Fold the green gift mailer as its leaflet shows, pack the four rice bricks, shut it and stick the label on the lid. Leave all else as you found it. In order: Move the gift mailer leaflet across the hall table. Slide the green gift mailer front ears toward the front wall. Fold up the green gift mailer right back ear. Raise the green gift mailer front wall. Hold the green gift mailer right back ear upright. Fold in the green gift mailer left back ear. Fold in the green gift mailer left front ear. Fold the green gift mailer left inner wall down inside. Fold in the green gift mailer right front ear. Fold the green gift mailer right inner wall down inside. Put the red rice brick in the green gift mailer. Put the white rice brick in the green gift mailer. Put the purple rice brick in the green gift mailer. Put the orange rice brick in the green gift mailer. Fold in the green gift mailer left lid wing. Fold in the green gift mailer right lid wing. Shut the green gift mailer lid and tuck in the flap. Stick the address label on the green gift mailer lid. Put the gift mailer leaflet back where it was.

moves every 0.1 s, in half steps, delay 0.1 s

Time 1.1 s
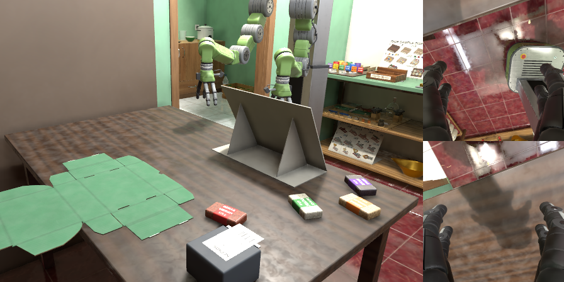C521 R495603675500600500537500407126t518426647i518574647m482574647r482426647e539555737 L579610633500600500463500593126t518574647i518426647m482426647r482574647e612564700

R502498502 L502498502
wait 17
R496500504500498502500 L502498500500502500500t500499500i500501500m500501500r500499500
R477504508501486512500t500506500i500494500m500494500r500506500 L513494487500518502500t500494500i500506500m500506500r500494500
R453510511504472524500t500512500i500489500m500489500r500511500 L527488471497538506500t500488500i500512500m500512500r500488500
R424512514510454539500t500511500i500489500m500489500r500511500 L547482452497560508500t500488500i500512500m500512500r500488500
R402508512515440552500t500509499i500489499m500489499r500511499 L560478444495576508500t500491500i500511500m500511500r500489500
R391498505518428560500t500506500i500489500m500489500r500511500 L568472441491590507500t500494500i500511500m500511500r500489500
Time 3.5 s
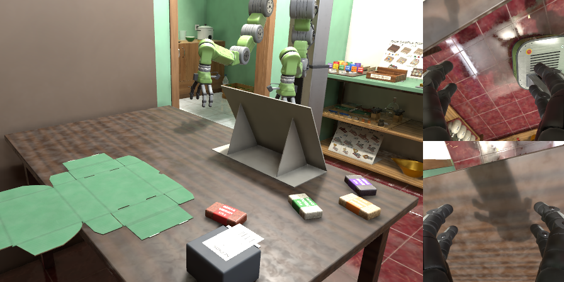C521 R485605677485599502553510416111t518437647i518564647m482564647r482436647e539556737 L584608627497600500486500599110t518563647i518437647m482437647r482563647e610565698

R390486497522422564500t500505500i500489500m500489500r500511500 L568470443487598507500t500495500i500511500m500511500r500489500e490498461
R397470486528422565500t500506500i500488500m500488500r500512500e511514513 L561468450485600505500t500495500i500511500m500511500r500489500e493484465
R406456474529422567500t500507500i500489498m500489498r500511498e511518513 L551468457484602502500t500494500i500511498m500511498r500489498e499480468
R420444460531424569500t500508500i500489494m500489494r500511494 L538468464482602500500t500492499i500511493m500511493r500489493e501484468
R435438451533426570500t500508500i500488488m500488488r500512488 L523470468482602500500t500492499i500512488m500512488r500488488e501486470
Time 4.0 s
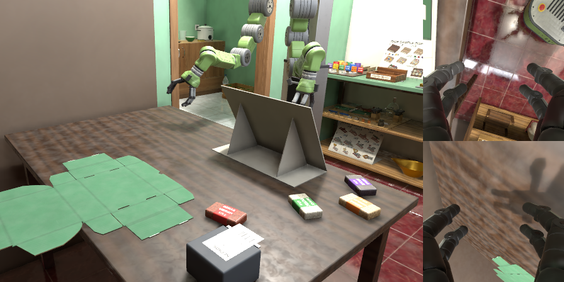C521 R457600673437578494575558469084t518446647i518547646m482547646r482453646e541559740 L599601613489599496565511576085t518554647i518453647m482453647r482547647e608564688

R452426439535426570500t500508498i500489486m500489486r500511486e507508509 L511468471480602498500t500491498i500511486m500511486r500489486e502480476
R467420430537428572500t500509494i500496493m500496493r500504493e507512511 L501470472480602498500t500491494i500504493m500504493r500496493e502478478
R486414424537432574500t500509491i500497495m500497495r500503495 L490470477480602498500t500491492i500503495m500503495r500497495e500484478
R502410420537434576500t500510488 L482470478478602498500t500491489e500486476
R523406416534436580500t500504494e502500504 L474468481478600498500t500496494e498482482
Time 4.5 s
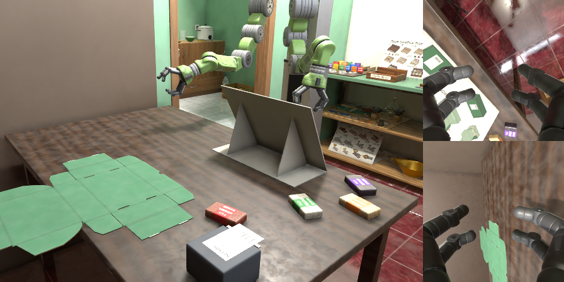C521 R445581656415538464528591530057t518460641i518534633m482534633r482466633e543562742 L601593605483598492599516494057t518540641i518467633m482467633r482533633e608559682

R539408415534438580500t500503496e502506504 L472472483478600498500t500497495e498480484
R554414421530444579500t500502496e500506502 L469472487480592498500t500498496e498484484
R562416428526448577500t500504498i500497499m500497499r500503499e500504502 L469474489480582498500t500496499i500504499m500504499r500496499e497488486
R562432442521456566500t500499501i500500499m500500499r500500499e496500502 L475478493484562498500t500501502i500500499m500500499r500500499e497490490
R552444459513468554500t500501499 L484488498490542499500t500499499i500501500m500501500r500499500
